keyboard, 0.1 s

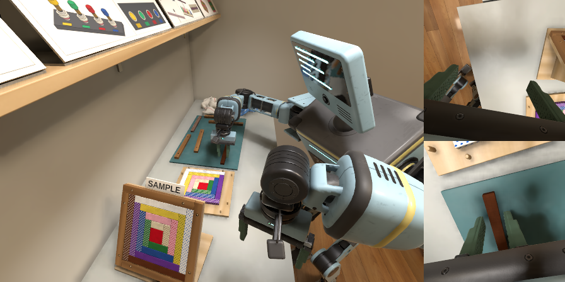R 37 622 831, 0 100 0, -98 0 22, 31. L 110 440 256, 0 100 1, -86 0 51, 110. Base. Camera 666, -2 55 84, 100 3 0

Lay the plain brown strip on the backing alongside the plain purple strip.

R> f4
